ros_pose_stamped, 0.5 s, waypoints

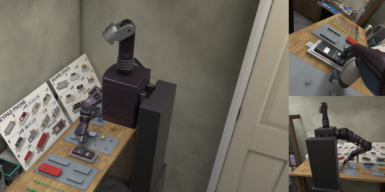R 300 -130 893, -21 5 -98, 2 100 5, 8, tips 14 25 90, 15 54 91, 5 37 62, -8 34 55, -18 33 50. Base. Camera -373 1086 2077, 25 -81 -53, -93 -34 9
pose: {position: {x: 0.3004, y: -0.1302, z: 0.8931}, orientation: {x: -0.008, y: -0.994, z: -0.024, w: 0.107}}
gripper: {position: 0.0082}
thumb: {thumb_x: 0.0144, thumb_y: 0.0247, thumb_z: 0.0904}
index: {index_x: 0.0150, index_y: 0.0545, index_z: 0.0911}
middle: {middle_x: 0.0055, middle_y: 0.0366, middle_z: 0.0619}
ring: {ring_x: -0.0081, ring_y: 0.0336, ring_z: 0.0552}
little: {little_x: -0.0178, little_y: 0.0328, little_z: 0.0502}
base: {forward: 0.0000, left: 0.0000, turn_left: 0.000}

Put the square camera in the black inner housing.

pose: {position: {x: 0.2917, y: -0.1994, z: 0.8811}, orientation: {x: -0.026, y: -0.993, z: 0.004, w: 0.115}}
gripper: {position: 0.0081}
thumb: {thumb_x: 0.0146, thumb_y: 0.0256, thumb_z: 0.0904}
middle: {middle_x: 0.0055, middle_y: 0.0367, middle_z: 0.0613}
little: {little_x: -0.0175, little_y: 0.0328, little_z: 0.0505}
base: {forward: 0.0003, left: 0.0003, turn_left: 0.000}
